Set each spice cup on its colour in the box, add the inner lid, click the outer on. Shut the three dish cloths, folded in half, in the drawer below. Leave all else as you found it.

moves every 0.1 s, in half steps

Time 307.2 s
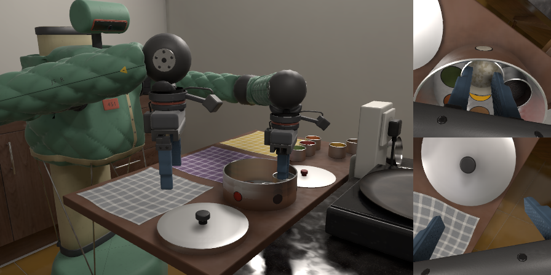C515 R481562404500600500496500400110e358532414 L543582445500600500465500406026e535541571

hold
hold
hold
hold
L499498503
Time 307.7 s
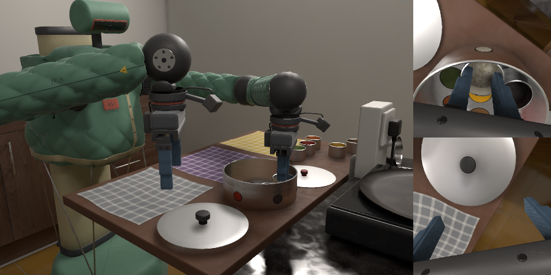C515 R481562404500600500496500400110e358533414 L543583445500600500465500406026e535542571

L498504501
L498508501
L498508504
L499504503499498498500
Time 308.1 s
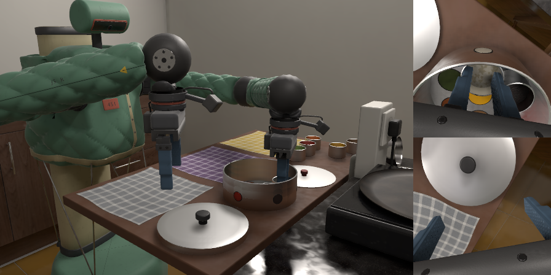C515 R481562404500600500496500400110e358532414 L543584445500600500465500406026e535543571

L499496503500500500500
hold
hold
hold
hold
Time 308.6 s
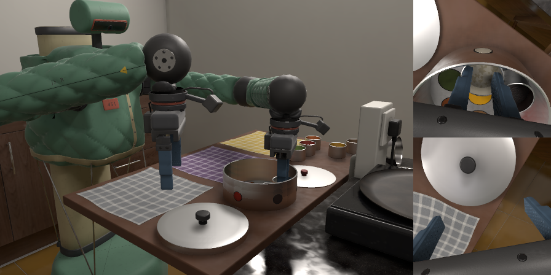C515 R481562404500600500496500400110e358533414 L543584444500600500465500406026e535543571

hold
hold
L499496503500498500490
L499496503497498499490
L499496503497500499488
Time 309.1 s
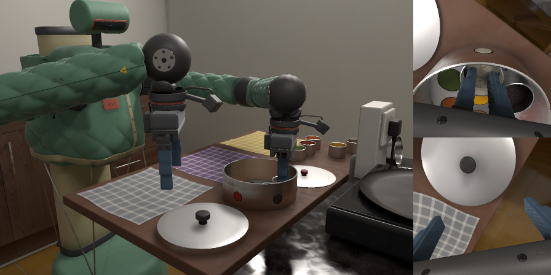C515 R481562404500600500496500400110e358533414 L543584445500600499466499406016e535543571

L499496503500500500500
L497496502
hold
hold
hold
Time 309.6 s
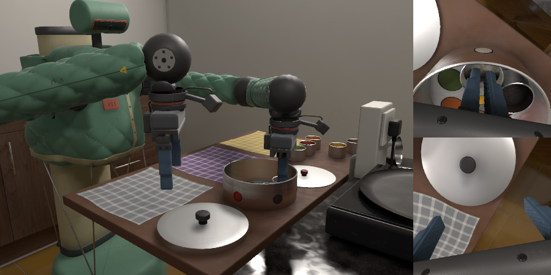C515 R481562404500600500496500400110e358533414 L543584444500600500466500406007e535543571

L499490503
L499480503
L499462503
L500446507
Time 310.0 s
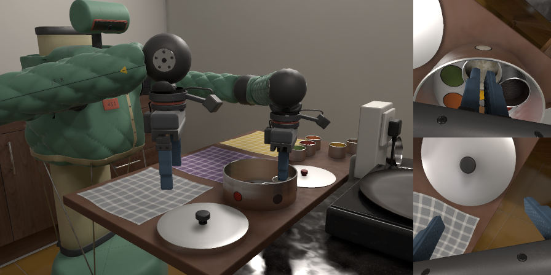C515 R481562404500600500496500400110e358533414 L543581444500600500466500406007e535541571

L505432521
L513432540500498500500
L523454562500494500500e526484538
L531478581498492501500
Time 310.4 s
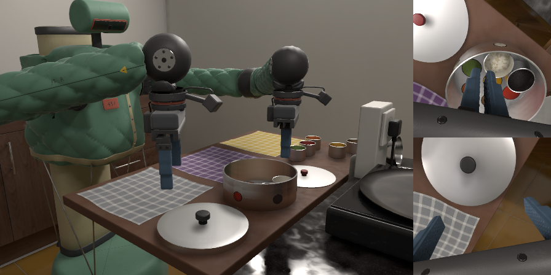C515 R482562404500600500496500400110e358532414 L547569454501600500468500405007e539536577

L532494589498492501500
L532500592501492502500
L532496589503492501500
Re510504500 L532496589500492500500e532512568
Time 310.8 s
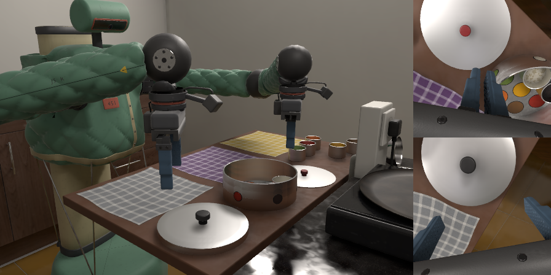C515 R481562404500600500496500400110e358532414 L553569470500600500473500404007e549539595

Re514504500 L531498588500492500500e529510570
L533498591501492502500e526516570
L532494589501492502500e523510569
L532500589500492500500
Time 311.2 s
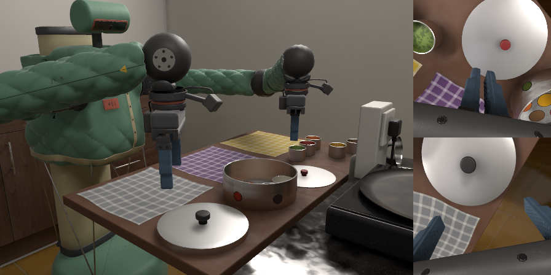C515 R481562404500600500496500400110e358532414 L561569490500600499479499402007e555540612

L533498591500492500500e520496576
Re512500499 L533498591501492502500e517478578
L531502588501492502500e514486573
L528512583500492500500e510508568
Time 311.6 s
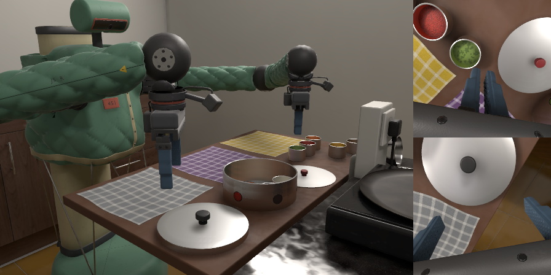C515 R481562404500600500496500400110e357532414 L567570509500600500485500401007e560537631

L518530555
L509540528500498500500
L503534508
L501524504
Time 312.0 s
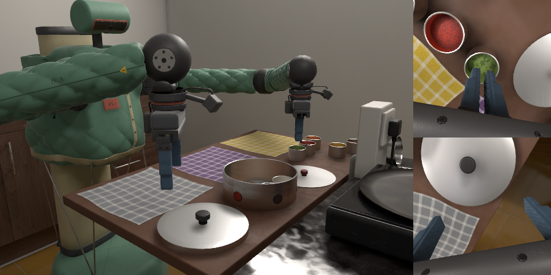C515 R481562404500600500496500400110e358533414 L570577514500600500487500401007e560541639

hold
L498500504
hold
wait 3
L500498500
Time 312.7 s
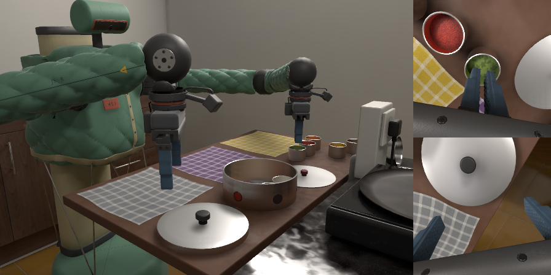C515 R482562404500600500496500400110e358533414 L570578514500600500487500401007e561542639

hold
L498498501
hold
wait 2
L497510502
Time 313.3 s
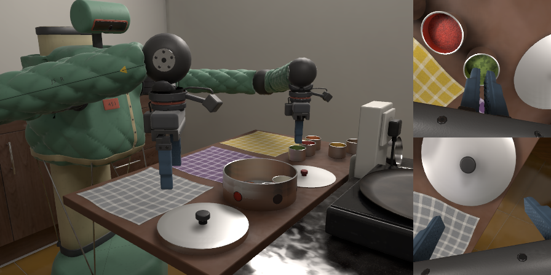C515 R481562404500600500496500400110e358533414 L569578514500600500487500401007e560542639

L494524502500498500500
L495534503
L497532502
L498520504
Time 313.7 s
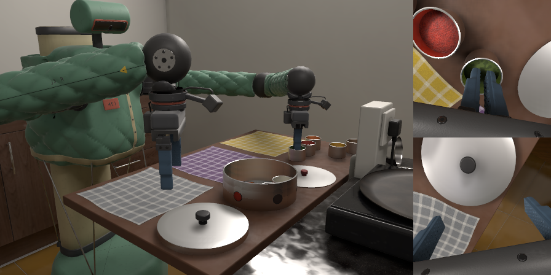C515 R482562404500600500496500400110e358533414 L569585514500600500487500401007e560546639

hold
L499496503
hold
L499496503500500500525
hold
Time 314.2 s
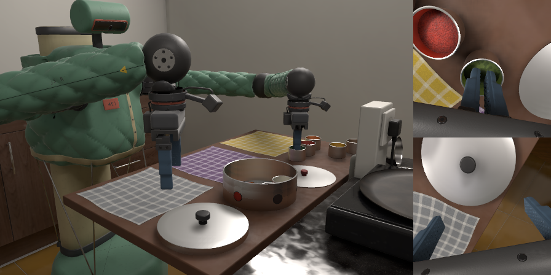C515 R481562404500600500496500400110e358533414 L569585514500600500487500401007e560546640

hold
hold
hold
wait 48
L498490501
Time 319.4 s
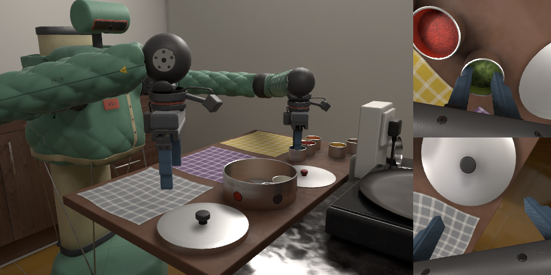C515 R481562404500600500496500400110e358533414 L569585514500600500487500401026e560546640

L498480501
L499464503e500482486
L499450503
L500430500
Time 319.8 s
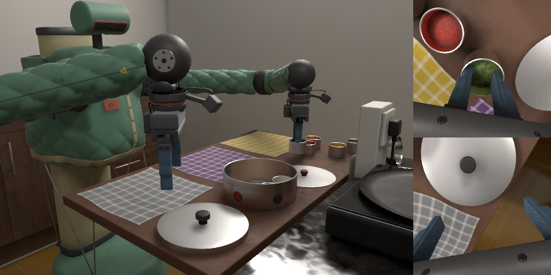C515 R481562404500600500496500400110e358533414 L569578514500600500487500401026e561542639

L498416497
L490418485500496500500
L480428468500492500500
L467454445501488502500e489476427
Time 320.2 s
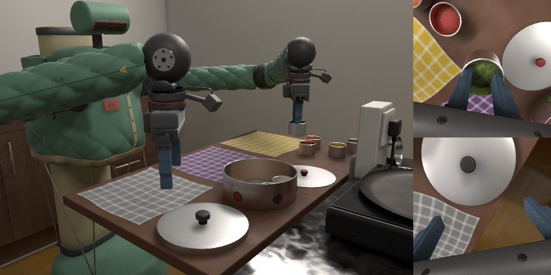C515 R481562404500600500496500400110e358533414 L567563510500600500490500400026e560535634

L462478431500484500500
L459492426500482500500
L457498427500484500500
L459496426500484500500
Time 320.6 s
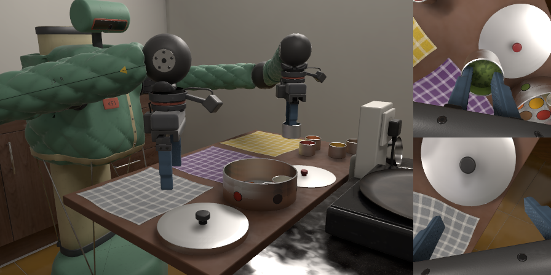C515 R482562404500600500496500400110e358532414 L558561493499600501503501400026e557533618

L458496425499482498500e474496416
L456496426499482498500e471494415
L457496427500484500500e468498415
L458496425498484501500e465500410
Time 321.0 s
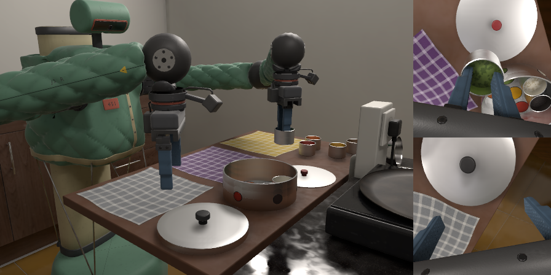C515 R481562404500600500496500400110e358532414 L549561476499600501516501401026e552531603

L457498423497482499500
L456498426499482498500
L459498429500484500500
L468510447500488500500
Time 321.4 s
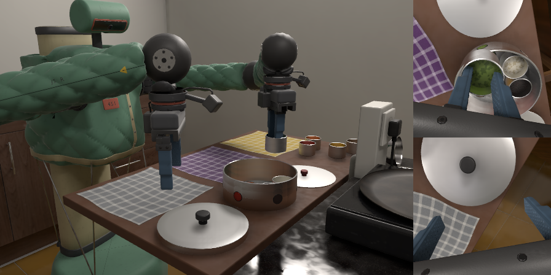C515 R481562404500600500496500400110e358532414 L541561462499600501526501404026e544530587

L479524466499492498500
L491524487
L499518498498498501500
L499508503
